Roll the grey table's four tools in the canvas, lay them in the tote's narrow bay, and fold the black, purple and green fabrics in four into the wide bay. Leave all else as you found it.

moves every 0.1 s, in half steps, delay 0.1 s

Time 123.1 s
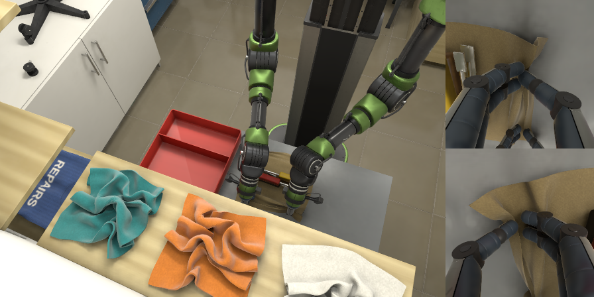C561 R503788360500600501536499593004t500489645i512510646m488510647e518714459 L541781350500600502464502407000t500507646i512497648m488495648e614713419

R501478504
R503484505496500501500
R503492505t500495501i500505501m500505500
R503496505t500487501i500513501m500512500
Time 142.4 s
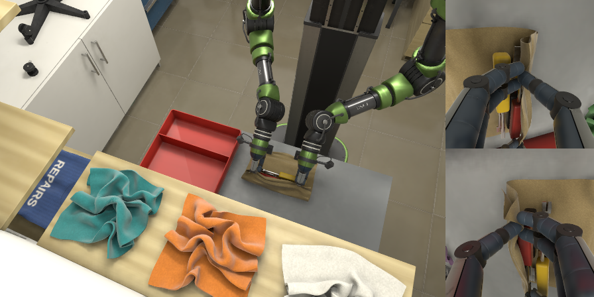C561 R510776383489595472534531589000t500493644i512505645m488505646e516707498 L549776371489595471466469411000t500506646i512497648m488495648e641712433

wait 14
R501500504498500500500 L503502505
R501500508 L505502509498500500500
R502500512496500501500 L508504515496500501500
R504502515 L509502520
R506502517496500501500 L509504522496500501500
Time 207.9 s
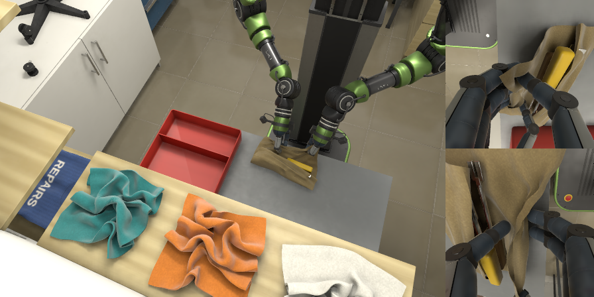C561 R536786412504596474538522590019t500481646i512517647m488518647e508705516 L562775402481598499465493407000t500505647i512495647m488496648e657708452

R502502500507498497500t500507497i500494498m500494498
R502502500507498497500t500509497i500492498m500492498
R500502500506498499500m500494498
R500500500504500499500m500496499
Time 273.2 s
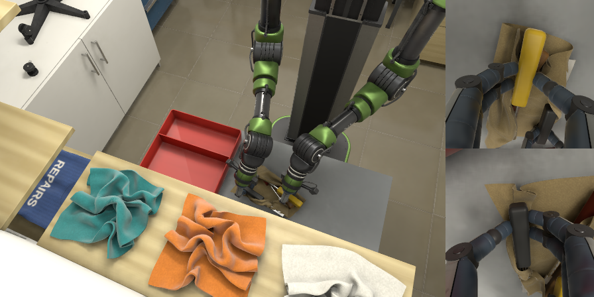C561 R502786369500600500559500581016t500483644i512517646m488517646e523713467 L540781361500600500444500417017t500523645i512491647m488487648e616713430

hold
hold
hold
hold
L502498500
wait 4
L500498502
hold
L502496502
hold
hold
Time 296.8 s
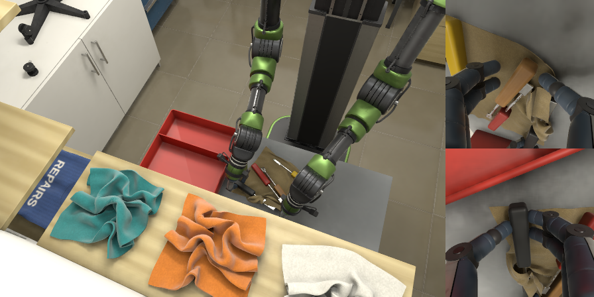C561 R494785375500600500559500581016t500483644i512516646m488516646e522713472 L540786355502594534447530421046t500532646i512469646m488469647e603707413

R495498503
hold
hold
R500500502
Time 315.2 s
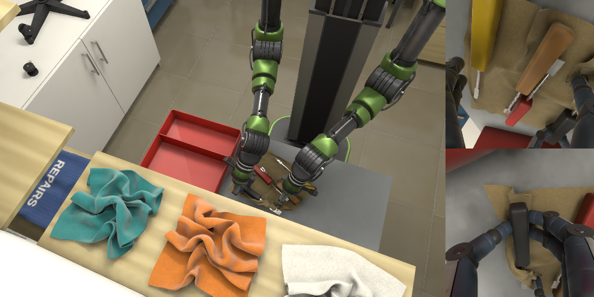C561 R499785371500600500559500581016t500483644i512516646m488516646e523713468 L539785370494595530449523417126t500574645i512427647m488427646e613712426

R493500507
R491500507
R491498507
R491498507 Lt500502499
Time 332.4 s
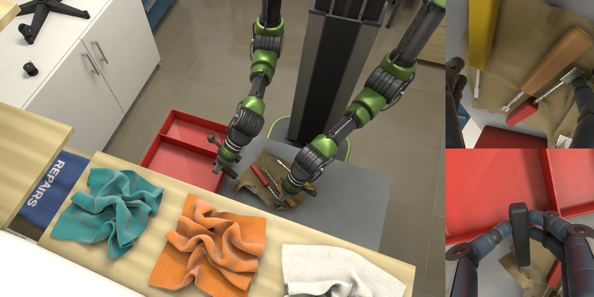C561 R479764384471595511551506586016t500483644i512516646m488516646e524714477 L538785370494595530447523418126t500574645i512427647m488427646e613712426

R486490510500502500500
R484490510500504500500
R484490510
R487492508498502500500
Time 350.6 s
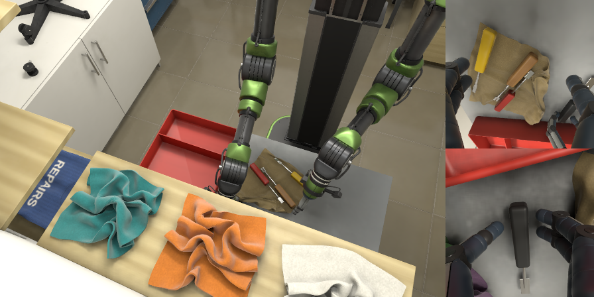C561 R484787346500600500549500587039t500471646i512527647m488528647e514705441 L550766356487598514455507411118t500568646i512433647m488433647e620713430

R505448509
R510440518498502498500
R515440524499506496500
R519444535499508494500
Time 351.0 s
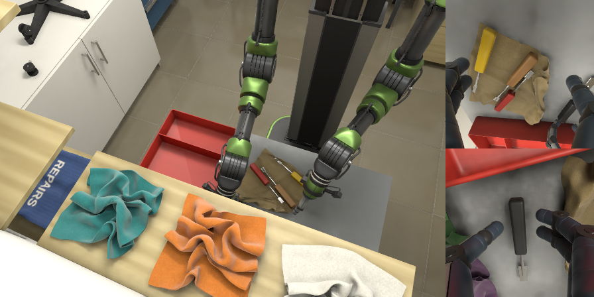C561 R484779347500600500549500587039t500471646i512527647m488528647e515707445 L550766356487598514455507411118t500568646i512433647m488433647e620713430

R524450542499510492500
R527460549499512492500
R529470553499512492500
R525480552499510494500
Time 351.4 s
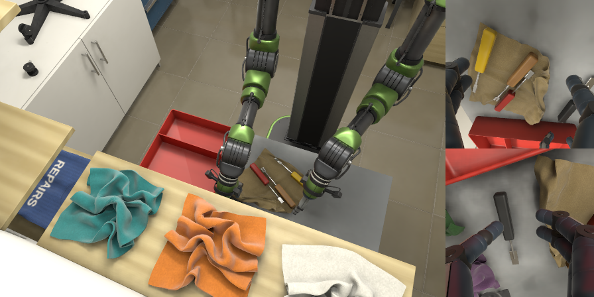C561 R488770353504600498554499584039t500471646i512527647m488528647e517710453 L550766356487598514455507411118t500568646i512433647m488433647e620713430

R520488543499508494500
R514492530
hold
hold
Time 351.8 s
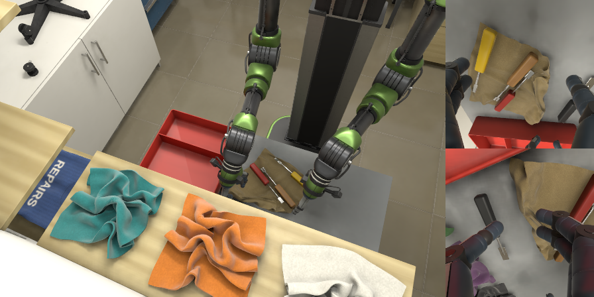C561 R492767361508600497558498581039t500471646i512527647m488528647e520712461 L550766356487598514455507411118t500568646i512433647m488433647e620713430

hold
R507500509t500496500i500504500m500504500 L503500507
R513498520502502498500t500488500i500512500m500512500 L504500511502502498500
R519498533507502497500t500480500i500520500m500520500 L508500517505502497500
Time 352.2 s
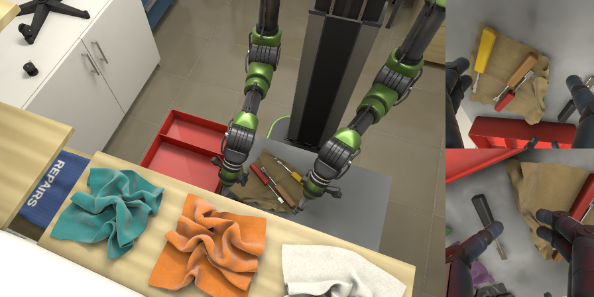C561 R493767362508600497559498581040t500471646i512528647m488528647e520712462 L550766356487598514455507411118t500568646i512433647m488433647e620713430

R524496542508502497500t500475500i500526500m500525500 L509500522505502497500
R528496545509500495500t500473500i500527500m500528500 L511502524507502497500
R527498547509500495500t500479499i500522499m500522499 L511502524507502497500
R527496547509500495500t500487499 L511502524507502495500
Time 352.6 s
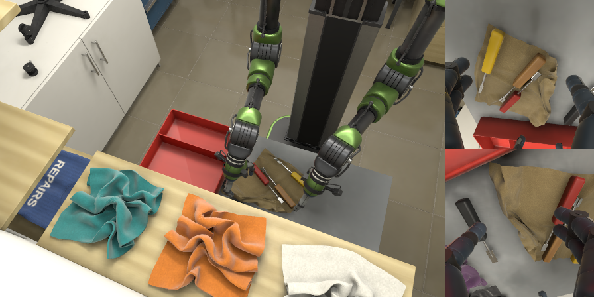C561 R497767368510599501559493580092t500445646i512554648m488554647e521713466 L551766359489598517454510412118t500568646i512433647m488433647e621713431

R527498547511500496500 L511502524507502495500
R529496547511500496500m500502500 L509502524507504495500
R529498547511500496500 L511502524507504495500
R529498547509500495500 L509500522507504497500
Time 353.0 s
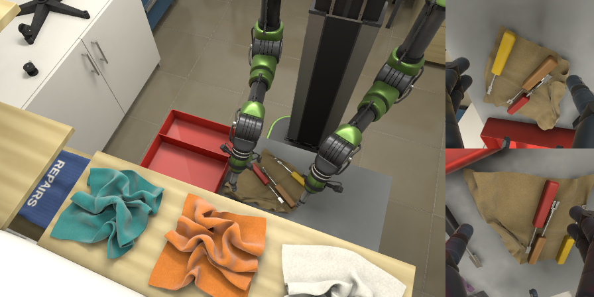C561 R502766376513599507559487580117t500432645i512566647m488567646e523713471 L553767363492597522453515413118t500568646i512433647m488433647e621713432

R527496547508502497500 L511500524507502497500
R527498547508502497500 L509500524507502497500
R527498547509500495500 L511502524507502495500
R529500547509500495500 L511502524507502495500
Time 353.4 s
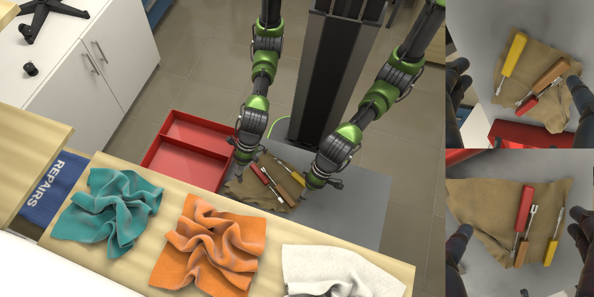C561 R507766384515598512559482578118t500432645i512567647m488567647e524714477 L555767367495597525452520415118t500568646i512433647m488433647e622713433

R530500545509500495500 L511502524507502495500
R532500545508500497500 L509502524507504495500
R532500543508500497500 L509502524507504495500
R534502545508500497500 L511504522507502497500
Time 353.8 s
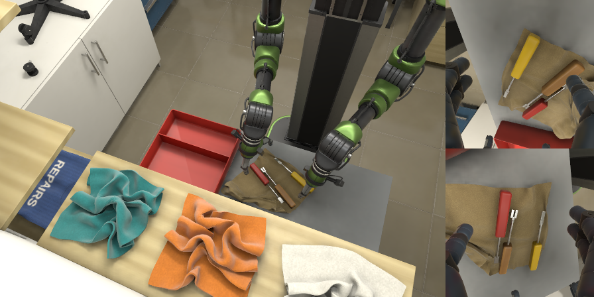C561 R512766392517597517559476577117t500432645i512567647m488567647e525714482 L556767371498596529451525416118t500568646i512433647m488433647e623713434

R534502543508500497500 L511504522507502497500
R532504545508500497500 L509506522505502497500
R532502543508500497500 L507508521505502497500
R532504543508500497500 L507514519505502497500
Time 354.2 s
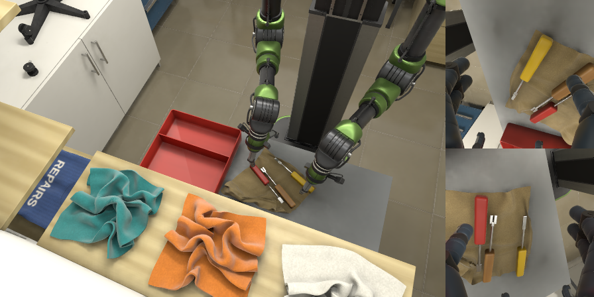C561 R518767400519596522558471576117t500432645i512567647m488567647e525713487 L558768375501594533451529418118t500568646i512433647m488433647e624714435

R532504543508500497500 L506518517
R532508541507500497500 L504520515
R530514541507500497500 L502522512
R524528532 L501522510
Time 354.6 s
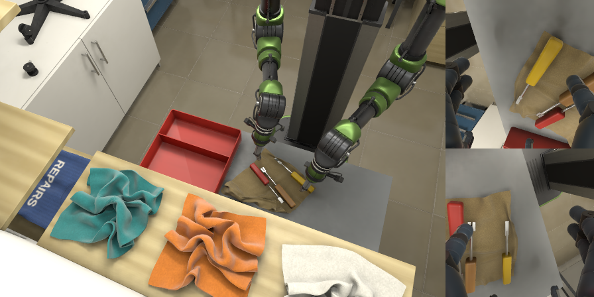C561 R524768407520594526558467575117t500432645i512567647m488567647e524713492 L559771378503594535450532419118t500568646i512433647m488433647e624714436

R515538520 L501522508
R507538509 L499518506
R502530502 L499514504
hold
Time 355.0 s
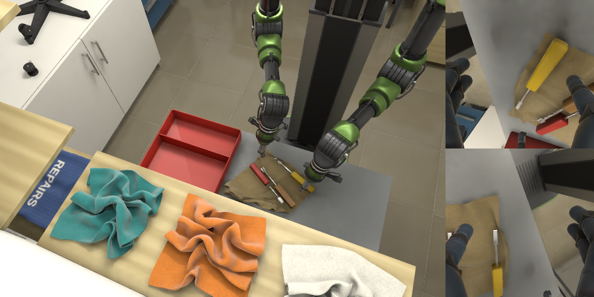C561 R527773412521594528558465574117t500432645i512567647m488567647e524712495 L559775379503594535450532419118t500568646i512433647m488433647e625714437

L502502502500500500500
R502502502
R502500502
hold
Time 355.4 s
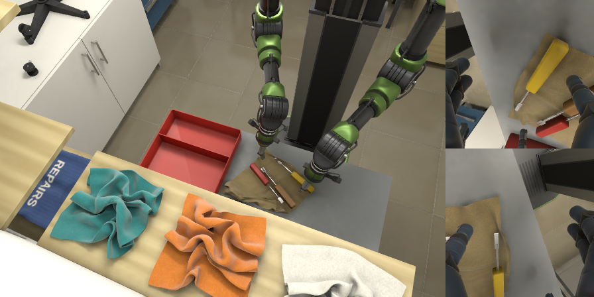C561 R527776411521594528558465574117t500432645i512567647m488567647e524712495 L559776379503594535450532419118t500568646i512433647m488433647e625714437

hold
R502504500 L500504502
R502512500 L500512502
R504520501 L500520502
R504526501 L502526502
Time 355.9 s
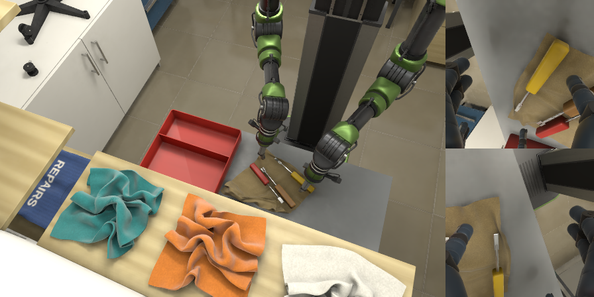C561 R527777411521594528558465574117t500432645i512567647m488567647e524712495 L559777379503594535450532419118t500568646i512433647m488433647e625714437

R504530501 L502528502
R504530501 L502530502
R504524501 L500524500
R504516501500500500500 L502518502
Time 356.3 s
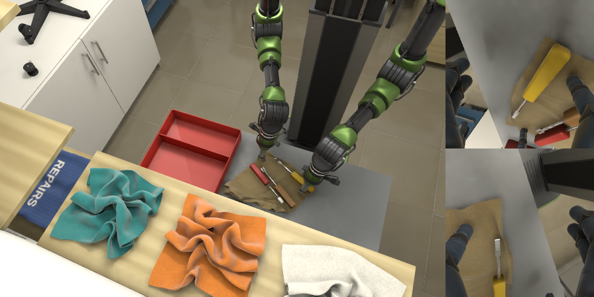C561 R528782411521594528557465574117t500432645i512567647m488567647e524712494 L559782379503594535450532419118t500568646i512433647m488433647e625714437

R504510503500498500500 L505510507500498500500
R503506507500496498500 L510508516t500502499
R502506510501494496500 L515508522503494496500
R502506512501492496500 L520506527503492494500
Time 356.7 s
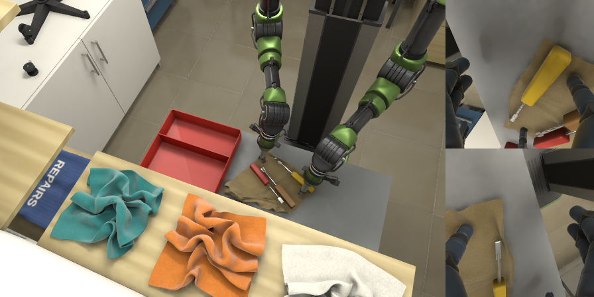C561 R528783411521594527557466575118t500432645i512567647m488567647e524712494 L559784380502594534451530419119t500569645i512433647m488433647e625714437

R502506514501490496500t500500501 L524506532503492494500
R504506517501488494500t500501501 L525504534503492494500t500496501
R503504519501488494500 L525504536505492495500t500495502
R503506519501488494500t500503502 L523504536505492495500t500494502
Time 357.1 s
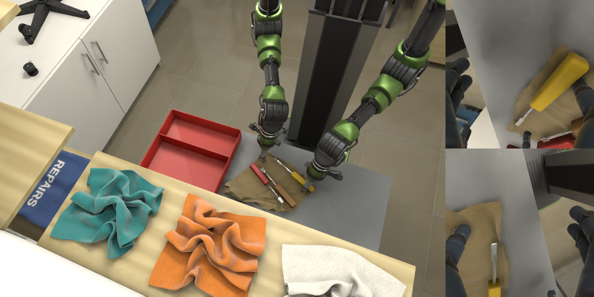C561 R528783413520594526553467578121t500429645i512567647m488567647e524712497 L562784384502594533455530416122t500572644i512433647m488433647e629714441

R504506517503488494500t500504502 L521504535505492495500t500493502
R504506517503488494500t500505502 L523504536505492495500t500493502
R504506517503488494500t500506502 L523504536505490495500t500493503
R505506519501486494500t500507502 L523504536505490493500
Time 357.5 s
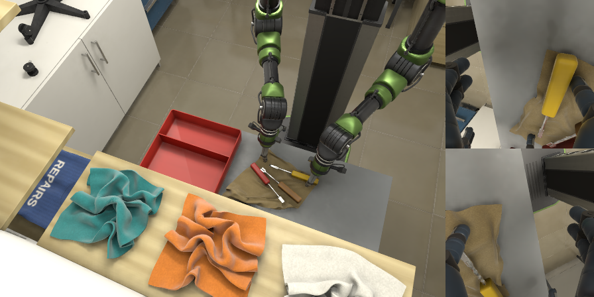C561 R528783415520594526546467582121t500429645i512567647m488567647e524711499 L566784389502594533459531414120t500570645i512433647m488433647e633713445

R505506519501486492500 L521504537505492493500t500494502
R505506519503486492500t500507501 L523506538505492495500t500494502
R504506517503488494500t500506501 L521506537505492495500
R506506517503488494500 L521506537505490495500
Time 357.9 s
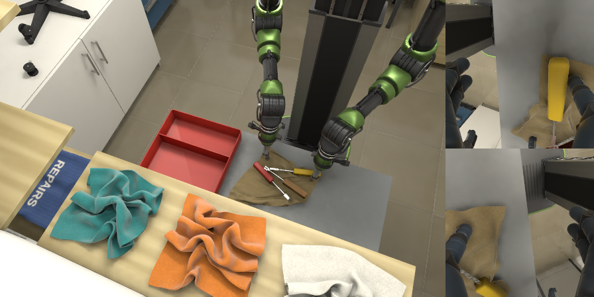C561 R529783417521594526539468586118t500432646i512567647m488567647e524711502 L569783395502594533465532412118t500568646i512433647m488433647e637713448

R506506517501488494500 L521506537505490495500
R506506517501486494500 L521506535505492495500
R504506515503488494500t500503501 L520506531505494495500
R504504513503492496500 L515506524505494495500
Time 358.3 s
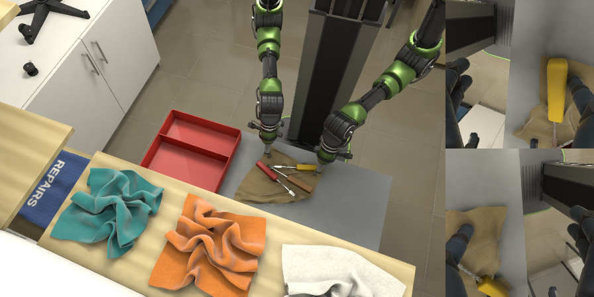C561 R529784419521594526532468589116t500433646i512567647m488567647e524710505 L572783400502594533470532410118t500568646i512433647m488433647e642712451

Rt500502501 L510506518
L506506511
R501504504504498499500t500502501
Lt500496501
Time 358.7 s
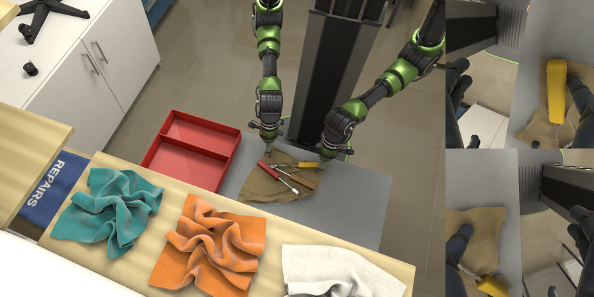C561 R530784420521594526528468591117t500433646i512567647m488567647e525710506 L573783402502594533472532409118t500568646i512433647m488433647e644711452

Rt500502501
Lt500494500i500504500m500504500
Rt500501501 L503500505t500488500i500512500m500512500
L503490505m500512500
L502478500t500488500i500511500m500512500
